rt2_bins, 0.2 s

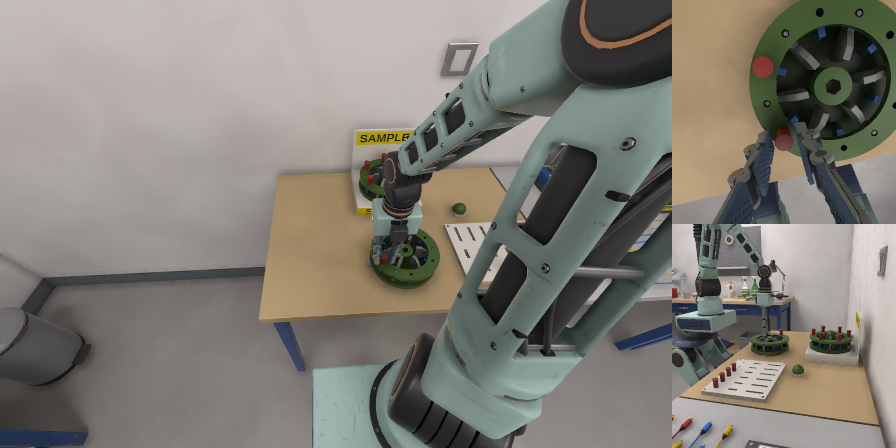R 360 -20 897, 0 0 -100, -1 -100 0, 28. Base. Camera -3 130 1462, 65 -4 -76, -6 -100 0

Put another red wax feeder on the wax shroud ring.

0 129 128 132 128 128 128 204 128 128 128
